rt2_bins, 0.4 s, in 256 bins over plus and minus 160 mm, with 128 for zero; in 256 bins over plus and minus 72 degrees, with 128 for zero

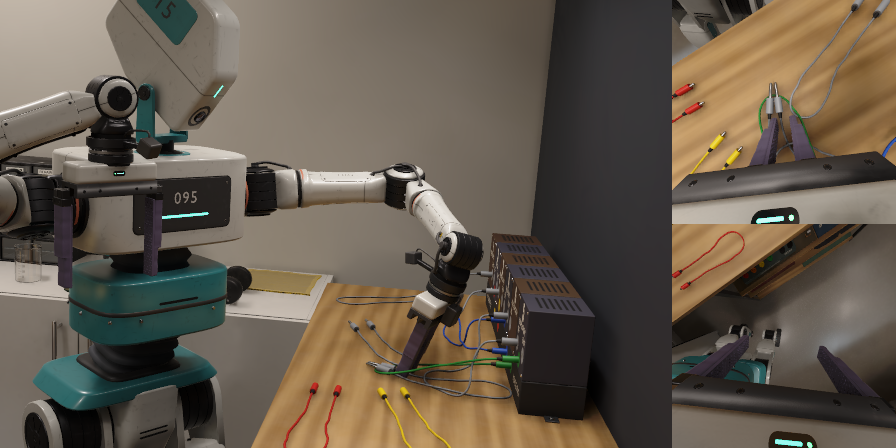R 280 -220 244, 0 0 -100, 0 -100 0, 128. L 407 338 16, -33 -8 -94, -26 97 1, 22. Base. Camera 1340 -817 552, -69 70 -18, 70 71 6

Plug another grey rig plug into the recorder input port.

0 128 128 128 128 128 128 0 126 127 127 130 121 128 222 128 128 128
